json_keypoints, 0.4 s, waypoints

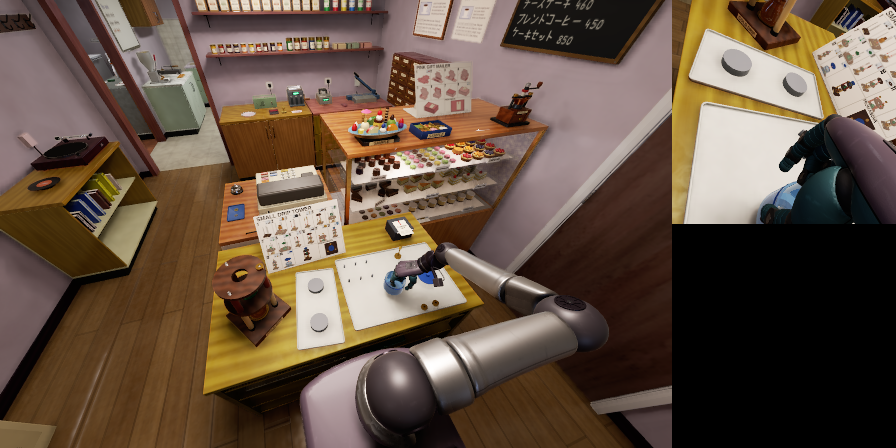R 390 -262 172, -7 5 -100, 53 85 0, 21, tips 15 21 124, 15 71 125, 6 44 75, -10 40 66, -21 39 60. Base. Camera 19 126 979, 68 -22 -70, -30 -95 0
{"arm": {"points": [398.6, -268.4, 291.8, 379.1, -279.8, 172.1, 400.7, -244.8, 172.3], "thumb": [15.1, 21.4, 124.2], "index": [14.9, 71.4, 124.9], "middle": [6.3, 43.6, 74.5], "ring": [-9.7, 40.2, 66.3], "little": [-21.4, 39.1, 59.8]}, "base": [0.0, 0.0, 0.000]}

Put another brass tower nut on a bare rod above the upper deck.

{"arm": {"points": [337.3, -387.9, 184.1, 333.9, -407.7, 64.1, 341.2, -367.7, 64.2], "thumb": [15.0, 21.8, 124.0], "index": [14.6, 71.6, 124.9], "middle": [6.2, 43.6, 74.6], "ring": [-9.8, 40.4, 66.8], "little": [-21.3, 39.2, 59.8]}, "base": [0.0, -0.2, 0.000]}
